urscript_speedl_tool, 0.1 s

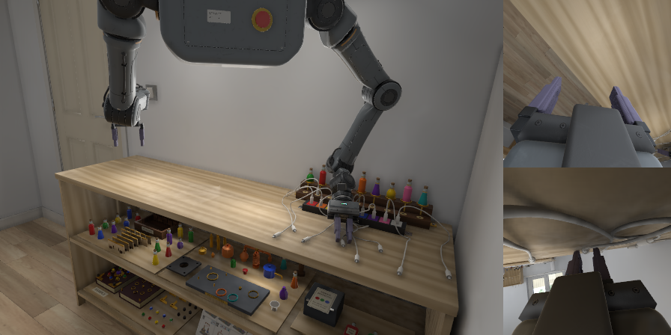R 299 458 837, -15 57 -81, 98 0 -18, 23. L -511 273 1264, 0 100 0, 98 0 21, 94. Base. Camera 479, 1 28 96, 100 -3 0

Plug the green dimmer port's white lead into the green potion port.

speedl(in_tool([0.004, -0.002, 0.003, 0.00, 0.00, 0.00]), a=5) # right
rq_move(254) # right
speedl(in_tool([0.000, 0.000, 0.000, 0.00, 0.00, 0.00]), a=5) # left
rq_move(0) # left
set_base([0.000, 0.000, 0.00])
